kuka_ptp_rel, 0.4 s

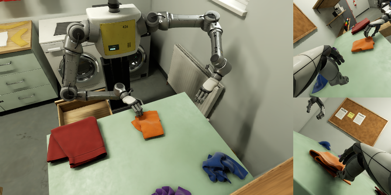R joints 18 29 -81 105 -65 -66 100, 468 8 841, 68 19 -71, 68 19 70, 30, tips 15 28 134, 25 74 135, 6 74 136, -11 75 131. L joints 56 85 -68 102 131 -41 -58, 592 375 992, 7 -16 -98, -42 89 -17, 50, tips 13 -18 134, 25 -84 135, 7 -84 135, -11 -84 132. Torso joints 785. Base. Camera 1065 -230 1748, -59 29 -75, 39 92 5

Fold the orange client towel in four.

R: PTP_REL {A1 0.30, A2 -0.22, A3 0.31, A4 -0.14, A5 0.45, A6 0.21, A7 -0.27}
R: GRIP(29.4)
R: SET_thumb({thumb_x 0.0, thumb_y 1.6, thumb_z 0.0})
R: SET_index({index_x 0.0, index_y -0.9, index_z 0.0})
R: SET_middle({middle_x -0.1, middle_y -2.1, middle_z -0.1})
R: SET_ring({ring_x 0.0, ring_y -1.5, ring_z 0.0})
L: GRIP(50.1)
